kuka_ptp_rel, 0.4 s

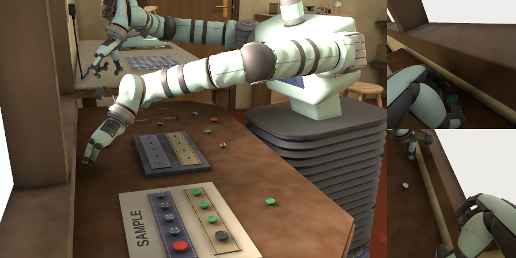R joints 100 58 -57 86 99 -84 52, 679 -136 164, 1 0 -100, 91 42 1, 34, tips 12 8 93, 13 71 94, 6 36 62. L joints 108 35 -96 55 76 -72 150, 804 150 32, 44 -25 -86, -50 -86 0, 6, tips 15 -25 90, 15 -51 92, 5 -37 56. Torso joints 103. Base. Camera 926 990 406, -40 -85 -34, -91 42 0

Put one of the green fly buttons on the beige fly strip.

R: PTP_REL {A1 0.08, A2 0.08, A3 0.03, A4 0.09, A5 0.07, A6 -0.08, A7 0.07}
R: GRIP(33.9)
L: PTP_REL {A1 3.62, A2 16.84, A3 -2.82, A4 29.32, A5 -4.87, A6 2.01, A7 3.09}
L: GRIP(0.0)
L: SET_middle({middle_x 0.0, middle_y -0.5, middle_z -1.6})
